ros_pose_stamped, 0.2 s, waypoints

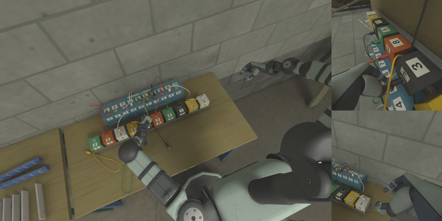R 505 -305 1189, 7 57 -82, 99 -13 -1, 16, tips 12 19 104, 13 59 105, 5 36 62, -8 34 56. L 637 245 908, 76 24 -61, -33 94 -4, 0, tips 9 -37 104, 13 -46 106, 6 -37 56, -9 -34 51. Base. Camera 124 234 1915, 45 -13 -89, -39 -92 -6
right_pose: {position: {x: 0.5052, y: -0.3053, z: 1.1889}, orientation: {x: -0.718, y: -0.627, z: -0.225, w: 0.201}}
right_gripper: {position: 0.0156}
right_thumb: {thumb_x: 0.0124, thumb_y: 0.0194, thumb_z: 0.1040}
right_index: {index_x: 0.0126, index_y: 0.0591, index_z: 0.1050}
right_middle: {middle_x: 0.0052, middle_y: 0.0361, middle_z: 0.0622}
right_ring: {ring_x: -0.0082, ring_y: 0.0341, ring_z: 0.0556}
left_pose: {position: {x: 0.6371, y: 0.2449, z: 0.9079}, orientation: {x: -0.159, y: 0.882, z: 0.059, w: 0.440}}
left_gripper: {position: 0.0000}
left_thumb: {thumb_x: 0.0091, thumb_y: -0.0366, thumb_z: 0.1039}
left_index: {index_x: 0.0135, index_y: -0.0457, index_z: 0.1061}
left_middle: {middle_x: 0.0056, middle_y: -0.0366, middle_z: 0.0563}
left_ring: {ring_x: -0.0087, ring_y: -0.0337, ring_z: 0.0508}
base: {forward: 0.0000, left: 0.0000, turn_left: 0.000}

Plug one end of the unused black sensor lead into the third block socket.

right_pose: {position: {x: 0.5060, y: -0.3051, z: 1.1889}, orientation: {x: -0.718, y: -0.627, z: -0.224, w: 0.201}}
right_thumb: {thumb_x: 0.0122, thumb_y: 0.0194, thumb_z: 0.1041}
right_index: {index_x: 0.0130, index_y: 0.0589, index_z: 0.1051}
right_middle: {middle_x: 0.0051, middle_y: 0.0360, middle_z: 0.0616}
right_ring: {ring_x: -0.0082, ring_y: 0.0341, ring_z: 0.0557}
left_pose: {position: {x: 0.6266, y: 0.2457, z: 0.8891}, orientation: {x: -0.153, y: 0.892, z: 0.067, w: 0.421}}
left_thumb: {thumb_x: 0.0152, thumb_y: -0.0576, thumb_z: 0.0943}
left_index: {index_x: 0.0187, index_y: -0.0206, index_z: 0.0939}
left_middle: {middle_x: 0.0056, middle_y: -0.0366, middle_z: 0.0545}
left_ring: {ring_x: -0.0088, ring_y: -0.0347, ring_z: 0.0490}
base: {forward: -0.0003, left: -0.0001, turn_left: 0.000}
